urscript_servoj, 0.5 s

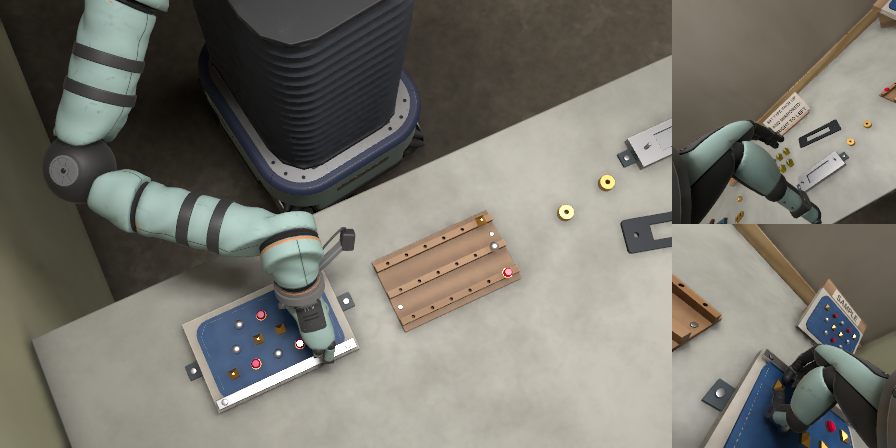R joints 43 59 -37 103 60 -90 90, 560 -313 21, 0 -1 -100, 95 -31 0, 6, tips 15 26 90, 15 53 91, 5 36 61. L joints 77 82 -37 118 112 -107 88, 494 265 295, 0 0 -100, -100 0 0, 81, tips 13 10 103, 18 -89 104, 3 -90 105. Torso joints 220. Base. Camera 702 -375 1265, -21 13 -97, 54 84 0
servoj([0.7437, 1.0268, -0.6463, 1.7937, 1.0478, -1.5726, 1.5680]) # right
rq_move(236) # right
set_thumb([0.015, 0.026, 0.090]) # right
set_index([0.015, 0.053, 0.091]) # right
set_middle([0.005, 0.036, 0.061]) # right
servoj([1.3450, 1.4275, -0.6501, 2.0582, 1.9473, -1.8685, 1.5362]) # left
rq_move(0) # left
set_thumb([0.013, 0.010, 0.103]) # left
set_index([0.018, -0.089, 0.104]) # left
set_middle([0.003, -0.090, 0.105]) # left
set_torso([0.220])
set_base([0.000, 0.000, 0.0000])

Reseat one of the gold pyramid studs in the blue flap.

servoj([0.7390, 1.0250, -0.6478, 1.7921, 1.0398, -1.5656, 1.5674]) # right
rq_move(229) # right
set_thumb([0.014, 0.025, 0.091]) # right
set_index([0.014, 0.054, 0.092]) # right
set_middle([0.005, 0.036, 0.063]) # right
servoj([1.3457, 1.4258, -0.6510, 2.0565, 1.9468, -1.8693, 1.5360]) # left
set_base([0.000, 0.000, 0.0002])
